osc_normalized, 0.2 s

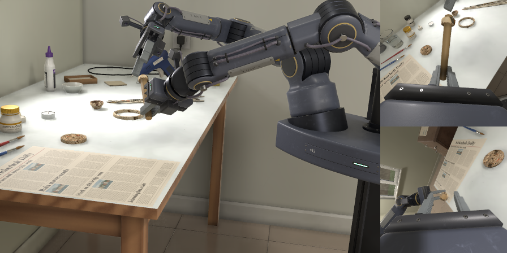R 430 -485 214, 71 48 -52, -10 -66 -74, 50. L 490 -377 117, -4 -80 -60, -92 27 -30, 15. Camera 1366 626 463, -69 -67 -28, -71 71 5

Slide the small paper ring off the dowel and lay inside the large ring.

[0.015, 0.022, -0.029, 0.000, 0.000, 0.000, 0.09, -0.005, -0.010, -0.001, -0.002, 0.028, 0.003, 1.00]
